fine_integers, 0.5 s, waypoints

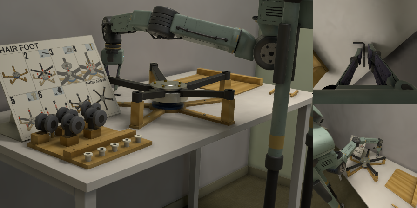R 886 63 37, 0 0 -100, 78 62 0, 15. Base. Camera -558 1474 513, 63 -73 -26, -75 -66 3
88613,6251,3693,-13640,-28299,-14,1496,0,0,0

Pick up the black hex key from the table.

88498,6088,1398,-13616,-28303,-11,1500,2,-2,4
